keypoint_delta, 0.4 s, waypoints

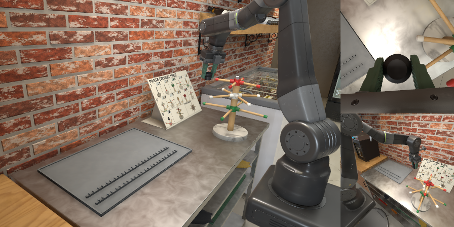R 189 236 1166, -12 97 21, 90 2 43, 38. Base. Camera 577, 2 35 94, 100 -5 0

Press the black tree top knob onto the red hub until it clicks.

R634466552543488563478486521 B500500500
